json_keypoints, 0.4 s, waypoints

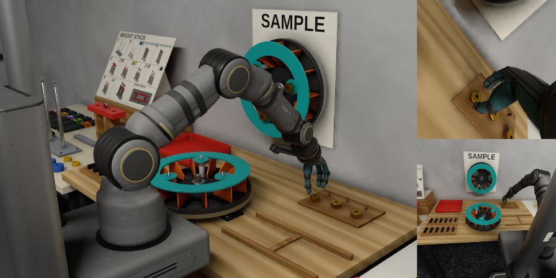R 640 22 851, 0 0 -100, 99 12 0, 42, tips 13 12 104, 18 67 105, 4 67 105. Base. Camera -383 -813 1430, 59 74 -31, 78 -63 -4
{"arm": {"points": [639.8, 21.7, 971.0, 609.1, 17.9, 851.0, 670.6, 25.5, 851.0], "thumb": [12.8, 12.3, 104.5], "index": [17.7, 67.0, 105.3], "middle": [3.6, 66.7, 105.0]}, "base": [0.0, 0.0, 0.000]}

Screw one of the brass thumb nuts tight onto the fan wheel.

{"arm": {"points": [639.9, 22.0, 944.4, 609.1, 18.4, 824.4, 670.8, 25.5, 824.4], "thumb": [13.0, 12.0, 104.5], "index": [17.7, 66.6, 104.5], "middle": [3.7, 66.9, 105.0]}, "base": [0.0, -0.1, 0.000]}
